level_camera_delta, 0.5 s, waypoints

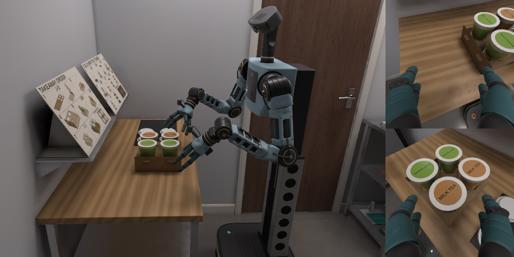R -75 568 1440, -47 71 -52, -74 -1 67, 112, tips 19 -66 131, 19 67 131, -19 66 131, -19 -66 131. L -24 567 1098, -68 71 20, 29 0 96, 112, tips 19 66 131, 19 -66 131, -19 -66 131, -19 66 131. Base. Camera 717, 1 37 93, 100 -2 0

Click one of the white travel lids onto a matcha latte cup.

R466475592500511500500t500500500i500499500m500501500r500500500 L500500500500500500500t500500500i500500500m500500499r500500499 B500500500
